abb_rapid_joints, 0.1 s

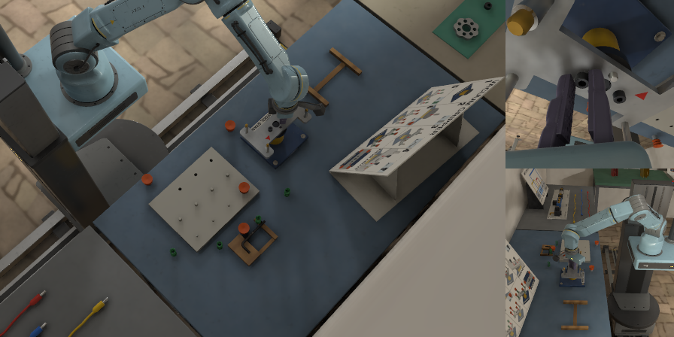R joints 34 52 -47 87 23 71 111, 340 -503 907, 0 1 -100, -68 -74 -1, 14. Torso joints 500. Base. Camera -267 -945 2387, 28 25 -93, 70 -72 2
MoveAbsJ [33.9,52.3,-47.1,87.3,22.9,70.6,111.0], vmax, fine, tool0;
g_MoveTo 14.5;
Set_torso [500.2];
Set_base [0.0,0.0,0.0];

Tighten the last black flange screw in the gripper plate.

MoveAbsJ [36.7,50.6,-41.8,87.0,19.7,67.5,96.6], vmax, fine, tool0;
g_MoveTo 26.5;
Set_base [-0.1,0.0,0.0];
